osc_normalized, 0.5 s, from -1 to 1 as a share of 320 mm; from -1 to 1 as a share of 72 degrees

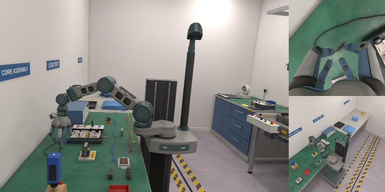R 40 -644 60, 9 -5 -99, -15 99 -7, 25, tips 0 -22 157, 43 0 158, 0 22 158, -32 0 157. Base. Camera 1329 -304 607, -97 12 -18, 11 99 6

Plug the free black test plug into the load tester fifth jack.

[-0.002, 0.007, -0.090, 0.000, 0.000, 0.007, 0.69, 0.000, 0.000, 0.000, 0.000, 0.000, 0.000, 0.000, 0.000, 0.000, 0.000, 0.000, 0.000, 0.000, 0.000, 0.000]
